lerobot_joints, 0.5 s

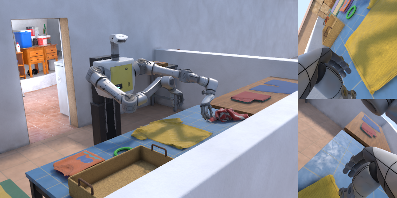R joints 67 13 -60 105 65 -71 8, 489 216 136, 0 0 -100, 1 100 0, 35, tips 14 25 134, 25 76 136, 6 77 135, -11 77 131. L joints 67 43 -53 71 97 -61 -65, 806 180 127, 34 0 -94, 0 100 0, 41, tips 14 -22 134, 25 -80 135, 6 -79 135, -11 -80 131. Torso joints 693. Base. Camera 1850 -1432 810, -68 68 -28, 71 70 -3
{"right_j1.pos": 66.9, "right_j2.pos": 12.6, "right_j3.pos": -60.3, "right_j4.pos": 105.5, "right_j5.pos": 65.0, "right_j6.pos": -71.0, "right_j7.pos": 7.5, "right_grip.pos": 34, "right_thumb_x.pos": 14.3, "right_thumb_y.pos": 24.9, "right_thumb_z.pos": 134.3, "right_index_x.pos": 25.1, "right_index_y.pos": 75.9, "right_index_z.pos": 135.7, "right_middle_x.pos": 6.1, "right_middle_y.pos": 76.5, "right_middle_z.pos": 135.4, "right_ring_x.pos": -11.4, "right_ring_y.pos": 76.9, "right_ring_z.pos": 131.0, "left_j1.pos": 67.4, "left_j2.pos": 43.2, "left_j3.pos": -52.9, "left_j4.pos": 70.7, "left_j5.pos": 96.6, "left_j6.pos": -60.9, "left_j7.pos": -65.1, "left_grip.pos": 40, "left_thumb_x.pos": 13.9, "left_thumb_y.pos": -21.9, "left_thumb_z.pos": 134.0, "left_index_x.pos": 24.7, "left_index_y.pos": -79.5, "left_index_z.pos": 135.2, "left_middle_x.pos": 6.0, "left_middle_y.pos": -79.2, "left_middle_z.pos": 135.0, "left_ring_x.pos": -11.4, "left_ring_y.pos": -80.4, "left_ring_z.pos": 131.4, "t1.pos": 692.6, "forward.pos": 0.0, "left.pos": 0.0, "turn_left.pos": 0.0}

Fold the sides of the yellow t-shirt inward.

{"right_j1.pos": 67.6, "right_j2.pos": 12.8, "right_j3.pos": -59.7, "right_j4.pos": 105.9, "right_j5.pos": 65.7, "right_j6.pos": -71.5, "right_j7.pos": 7.9, "right_grip.pos": 34, "right_thumb_x.pos": 14.5, "right_thumb_y.pos": 24.9, "right_thumb_z.pos": 134.3, "right_index_x.pos": 25.1, "right_index_y.pos": 75.9, "right_index_z.pos": 135.7, "right_middle_x.pos": 6.0, "right_middle_y.pos": 76.5, "right_middle_z.pos": 135.4, "right_ring_x.pos": -11.4, "right_ring_y.pos": 76.9, "right_ring_z.pos": 131.0, "left_j1.pos": 68.1, "left_j2.pos": 43.6, "left_j3.pos": -53.2, "left_j4.pos": 70.8, "left_j5.pos": 97.1, "left_j6.pos": -61.2, "left_j7.pos": -64.8, "left_grip.pos": 40, "left_thumb_x.pos": 13.4, "left_thumb_y.pos": -22.3, "left_thumb_z.pos": 133.9, "left_index_x.pos": 24.6, "left_index_y.pos": -79.6, "left_index_z.pos": 135.2, "left_middle_x.pos": 6.0, "left_middle_y.pos": -79.2, "left_middle_z.pos": 134.9, "left_ring_x.pos": -11.4, "left_ring_y.pos": -80.7, "left_ring_z.pos": 131.3, "t1.pos": 670.4, "forward.pos": 0.0, "left.pos": 0.1, "turn_left.pos": 0.0}
